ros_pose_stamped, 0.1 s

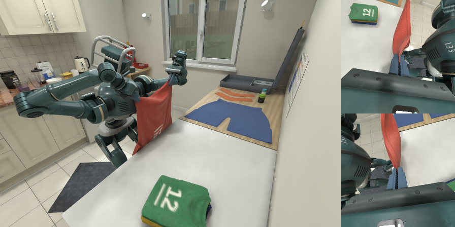R 329 -119 1151, -1 61 -79, 100 1 0, 3. L 326 166 1150, 1 -72 -70, -100 -1 0, 3. Base. Camera 879 -590 1460, -51 70 -49, 82 57 -3
right_pose: {position: {x: 0.3285, y: -0.1193, z: 1.1507}, orientation: {x: -0.665, y: -0.674, z: -0.226, w: 0.229}}
right_gripper: {position: 0.0033}
left_pose: {position: {x: 0.3264, y: 0.1658, z: 1.1495}, orientation: {x: 0.653, y: -0.650, z: 0.278, w: 0.273}}
left_gripper: {position: 0.0026}
base: {forward: 0.0000, left: 0.0000, turn_left: 0.000}

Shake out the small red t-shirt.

right_pose: {position: {x: 0.3284, y: -0.1193, z: 1.1509}, orientation: {x: -0.665, y: -0.674, z: -0.226, w: 0.229}}
right_gripper: {position: 0.0061}
left_pose: {position: {x: 0.3264, y: 0.1658, z: 1.1495}, orientation: {x: 0.652, y: -0.650, z: 0.278, w: 0.273}}
left_gripper: {position: 0.0005}
base: {forward: -0.0001, left: -0.0001, turn_left: 0.000}
